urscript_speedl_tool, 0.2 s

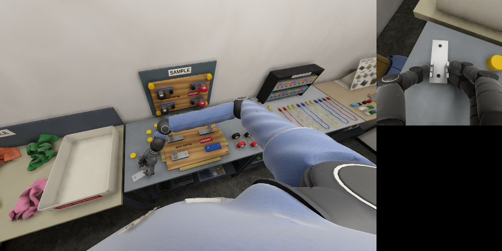R -284 827 276, -45 84 -30, -56 0 83, 43, tips 0 -33 177, 15 33 178, -15 32 178. Camera 865, 0 79 61, 100 0 0

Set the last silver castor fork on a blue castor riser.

speedl(in_tool([0.000, 0.000, 0.000, 0.00, 0.00, 0.00]), a=5)
rq_move(228)
set_thumb([0.000, 0.041, 0.002])
set_index([0.000, -0.043, 0.001])
set_middle([0.000, -0.043, 0.001])
